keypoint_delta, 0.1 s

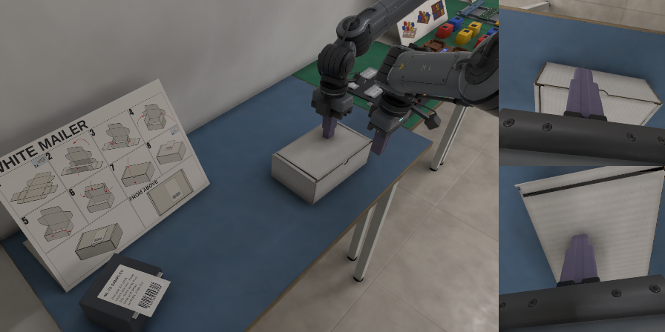R 214 668 851, 4 100 -5, 69 -6 -72, 0. L 315 634 746, -5 100 6, -73 0 -69, 0. Base. Camera 1563, 0 68 73, 100 0 0

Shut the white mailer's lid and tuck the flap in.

R505508497496499504496500504 L505491495500500500500500500 B500500500
